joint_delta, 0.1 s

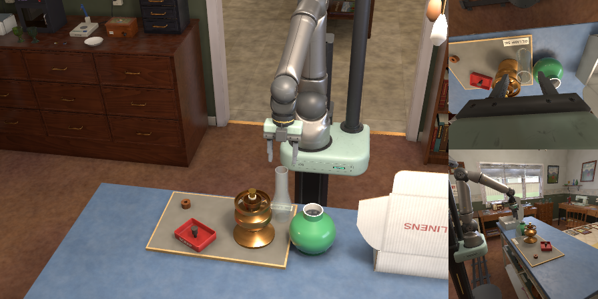R joints 3 -3 -5 121 1 54 -8, 422 -51 237, 14 0 -99, 1 100 0, 62. Torso joints 532. Camera 1695 131 1184, -79 -22 -58, -23 97 -7

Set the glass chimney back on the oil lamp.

R500508500500501492500500
